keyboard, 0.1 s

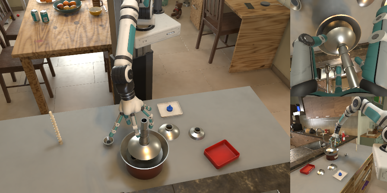R -40 859 759, 21 95 -22, 64 -31 -70, 103, tips 0 -60 146, 113 -37 129, 35 48 147, -35 48 147, -111 -36 131. Base. Camera 1096, 0 67 74, 100 0 0

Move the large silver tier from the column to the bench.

> f2
